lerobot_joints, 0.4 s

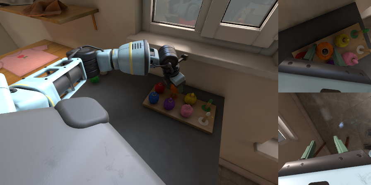R joints 88 84 -121 132 -2 -47 5, 312 -376 655, 48 0 -87, -87 1 -48, 60. L joints 102 46 -75 91 -112 68 25, 642 251 834, 40 -16 -90, -34 -94 2, 52. Torso joints 360. Base. Head 46 46. Camera 187 58 1263, 49 50 -72, 72 -70 0
{"right_j1.pos": 88.4, "right_j2.pos": 84.4, "right_j3.pos": -120.7, "right_j4.pos": 132.1, "right_j5.pos": -2.2, "right_j6.pos": -46.7, "right_j7.pos": 5.0, "right_grip.pos": 55, "left_j1.pos": 102.0, "left_j2.pos": 46.2, "left_j3.pos": -75.0, "left_j4.pos": 90.9, "left_j5.pos": -112.2, "left_j6.pos": 67.9, "left_j7.pos": 24.9, "left_grip.pos": 47, "t1.pos": 360.2, "forward.pos": 0.0, "left.pos": 0.0, "turn_left.pos": 0.0, "pan.pos": 45.8, "tilt.pos": 45.8}

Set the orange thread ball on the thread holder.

{"right_j1.pos": 88.4, "right_j2.pos": 84.4, "right_j3.pos": -120.7, "right_j4.pos": 132.1, "right_j5.pos": -2.2, "right_j6.pos": -46.7, "right_j7.pos": 5.0, "right_grip.pos": 55, "left_j1.pos": 101.0, "left_j2.pos": 46.1, "left_j3.pos": -75.3, "left_j4.pos": 90.5, "left_j5.pos": -113.0, "left_j6.pos": 66.8, "left_j7.pos": 24.9, "left_grip.pos": 45, "t1.pos": 360.2, "forward.pos": 0.0, "left.pos": 0.1, "turn_left.pos": 0.0, "pan.pos": 45.8, "tilt.pos": 45.8}
